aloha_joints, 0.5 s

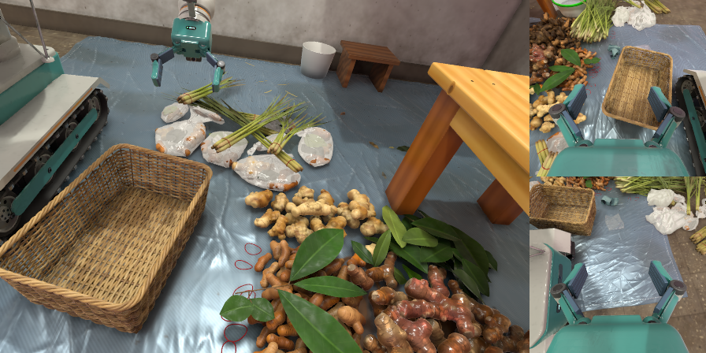R joints 8 69 106 87 31 -1, 466 -11 354, 11 78 -62, 99 -10 5, 96. L joints 114 65 92 68 68 2, 71 545 322, 86 3 -51, 2 -100 -2, 96. Torso joints 179. Camera 609 650 587, -75 10 -65, 1 99 14
[1.988, 1.134, 1.597, 1.185, 1.194, 0.040, 1.00, 0.138, 1.203, 1.857, 1.515, 0.537, -0.009, 1.00, 0.179]

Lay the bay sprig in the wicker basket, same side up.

[1.991, 1.118, 1.615, 1.184, 1.193, 0.036, 1.00, 0.137, 1.188, 1.867, 1.510, 0.537, -0.001, 1.00, 0.130]
